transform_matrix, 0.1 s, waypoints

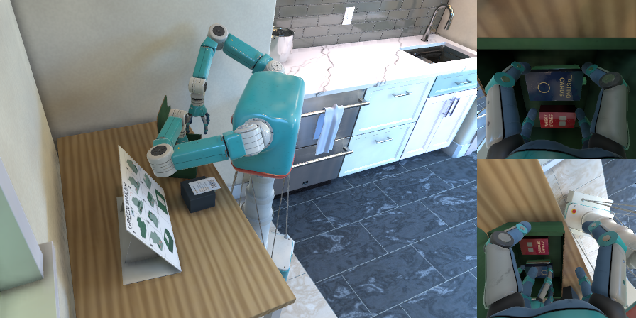R 347 -58 932, 0 0 -100, -83 56 0, 100, tips 0 -57 123, 57 0 123, 0 57 123, -57 0 124. L 378 106 857, -1 1 -100, 55 84 1, 101, tips 0 57 123, 57 0 123, 0 -57 123, -57 0 123. Base. Camera -99 1305 1870, 13 -78 -62, -97 -22 7
right matrix: -0.556 -0.831 -0.003 0.347 -0.831 0.556 0.001 -0.058 0.001 0.003 -1.000 0.932; gripper: 0.100; thumb: 0.000 -0.057 0.123; index: 0.057 0.000 0.123; middle: 0.000 0.057 0.123; ring: -0.057 0.000 0.124
left matrix: -0.837 0.548 -0.007 0.378 0.548 0.837 0.011 0.106 0.012 0.006 -1.000 0.857; gripper: 0.101; thumb: 0.000 0.057 0.123; index: 0.057 0.000 0.123; middle: 0.000 -0.057 0.123; ring: -0.057 0.000 0.123
base: 0.000 0.000 0.000

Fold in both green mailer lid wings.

right matrix: -0.560 -0.828 -0.004 0.346 -0.828 0.560 0.000 -0.058 0.002 0.003 -1.000 0.933; gripper: 0.101; ring: -0.058 0.000 0.123
left matrix: -0.836 0.548 -0.008 0.379 0.548 0.836 0.003 0.107 0.008 -0.002 -1.000 0.910; gripper: 0.100; index: 0.058 0.000 0.124
base: 0.000 0.000 -0.001
